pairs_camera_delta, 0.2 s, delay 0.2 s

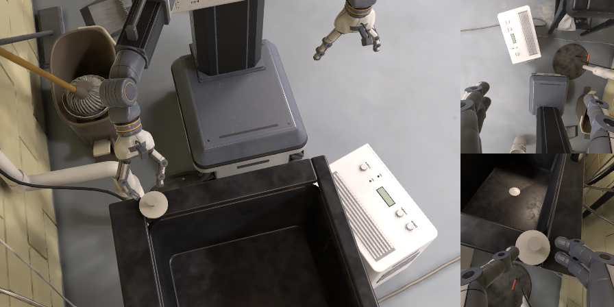R -202 81 1368, 20 89 41, -85 36 -38, 49, tips 0 -34 145, 12 33 146, -12 33 146. L 289 -259 1405, 2 46 89, -97 22 -9, 126, tips 0 75 145, 12 -74 147, -12 -74 147. Camera 2259, -2 -45 -89

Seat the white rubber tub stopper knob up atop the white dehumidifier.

R: position x=+5 y=+26 z=+19 grip=-11 thumb thumb_x=+0 thumb_y=+7 thumb_z=-1 index index_x=+0 index_y=-6 index_z=+0 middle middle_x=+0 middle_y=-6 middle_z=+0 | L: position x=+0 y=+0 z=+0 rotation rx=+0.1 ry=+0.0 rz=+0.0
